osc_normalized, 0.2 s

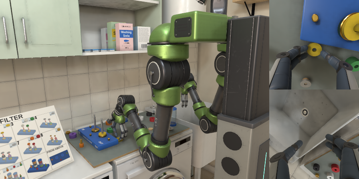R 535 -422 127, 18 -15 -97, -73 64 -24, 62, tips 0 -40 146, 12 39 147, -12 39 147. L 519 167 39, 1 0 -100, 99 12 1, 33, tips 0 26 145, 12 -24 146, -12 -24 146. Base. Camera -416 737 546, 79 -58 -21, -60 -80 -3

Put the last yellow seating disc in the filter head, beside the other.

[0.000, 0.000, 0.000, 0.000, 0.000, 0.000, 0.01, 0.000, 0.000, 0.000, 0.000, 0.000, 0.000, 0.000, 0.000, 0.000, 0.001, 0.000, -0.002, -0.001, 0.005, 0.000, 0.47, 0.000, 0.000, 0.000, 0.000, 0.000, 0.000, 0.000, 0.000, 0.000, 0.000, 0.000, 0.000]
